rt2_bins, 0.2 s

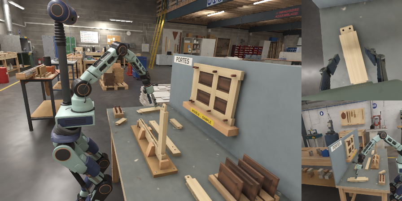R 613 253 72, 34 5 -94, 16 -99 0, 92. Base. Camera 109 -1151 564, 31 90 -30, 95 -31 4

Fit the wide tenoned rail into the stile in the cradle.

0 131 128 112 128 129 127 84 128 128 128
